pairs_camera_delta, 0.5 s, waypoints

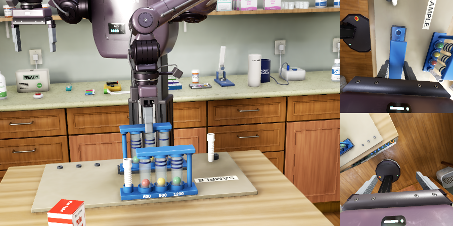R -418 -203 1448, 2 97 25, -96 -5 26, 110. L -60 36 1295, 3 97 25, 14 25 -96, 38. Base. Camera 498, -2 -97 -25

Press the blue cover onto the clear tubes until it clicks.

R: position x=+0 y=+0 z=+1 | L: position x=+0 y=+22 z=+6 rotation rx=+0.0 ry=-0.1 rz=+0.0 grip=-11 | base forward=+0 left=+0 turn_left=+0.0
